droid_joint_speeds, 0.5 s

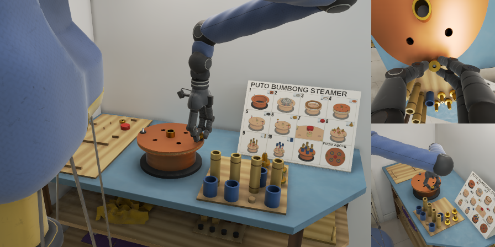R joints 77 63 -105 118 -69 -18 169, 562 -387 136, 0 -1 -100, 90 -44 0, 16, tips 0 -20 176, 15 20 178, -15 18 177. Torso joints 903. Base. Camera -616 -450 696, 91 9 -40, 10 -100 0

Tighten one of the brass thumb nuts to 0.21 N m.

[0.03, 0.00, -0.04, 0.01, 0.02, 0.00, -0.47, 0.84, 0.000, -0.034, 0.011, 0.000, 0.035, 0.010, 0.000, 0.027, 0.007, 0.002, 0.000, 0.000, 0.000]
